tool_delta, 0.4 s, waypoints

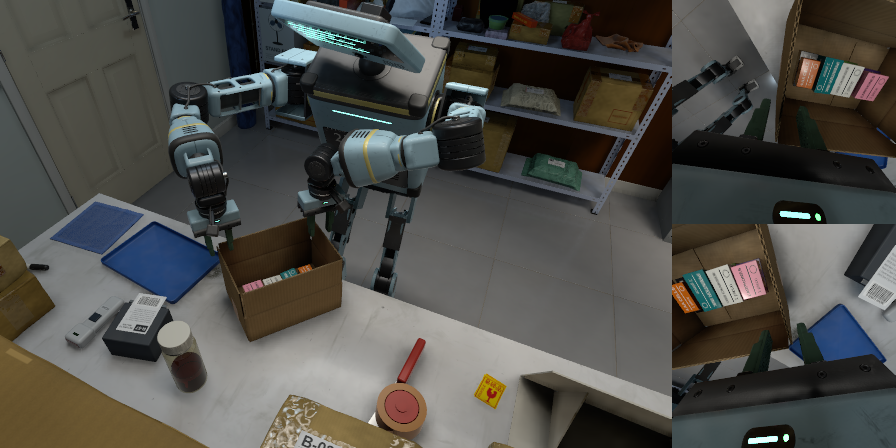R -269 770 759, 0 100 0, -90 0 -45, 36. L -24 772 838, -4 100 -2, -91 -4 -41, 37. Base. Camera 1729, 2 67 74, 100 -2 0

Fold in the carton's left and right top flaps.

R499452520518500500522 L496540522467505520521 B500500500
